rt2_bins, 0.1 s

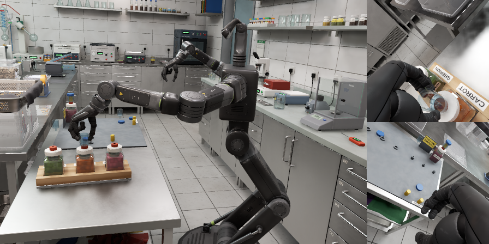R 398 -337 303, 0 0 -100, 97 25 0, 30, tips 15 25 125, 24 69 126, 6 69 125, -10 40 66, -21 39 60. L 571 518 179, 1 -2 -100, -99 -10 0, 29, tips 15 -25 124, 24 -69 126, 6 -68 125, -10 -43 56, -22 -42 51. Base. Camera 37 1654 585, 13 -96 -26, -99 -14 5

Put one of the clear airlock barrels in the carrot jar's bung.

0 128 128 128 128 128 128 175 128 128 128 128 128 128 128 128 128 128 128 128 128 128 128 128 128 128 128 128 128 178 127 136 130 129 124 129 128 125 129 128 128 128 128 128 128 128 128 128
